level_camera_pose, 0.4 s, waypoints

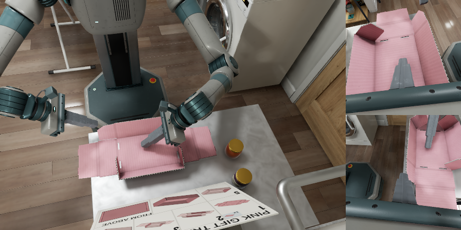R -236 740 425, 64 74 19, 18 10 -98, 0. L -53 784 375, -63 76 -13, -19 1 98, 0. Base. Camera 804, 5 84 54, 100 -6 0
R441685356564574519518510402000 L487696344437576487481501598000 B500500500

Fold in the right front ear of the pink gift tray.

R447693350564574523519514403000 L487698344437577488482501598000
